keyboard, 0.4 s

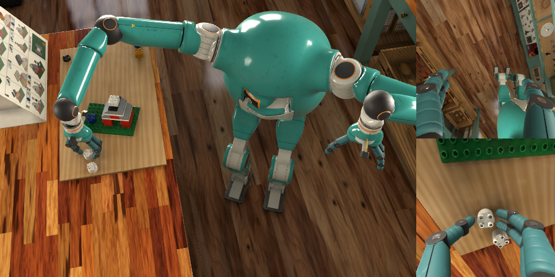R -431 1321 843, 5 100 -1, 99 -5 -15, 37, tips 0 -28 146, 12 27 147, -12 27 147. L 401 1125 696, 0 100 -1, -96 0 29, 126, tips 0 75 145, 12 -74 147, -12 -74 147. Base. Camera 2158, -1 83 56, 100 1 0

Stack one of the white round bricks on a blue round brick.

R> x29 thumb 0 21 -10 index 0 -15 -7 middle 0 -16 -6
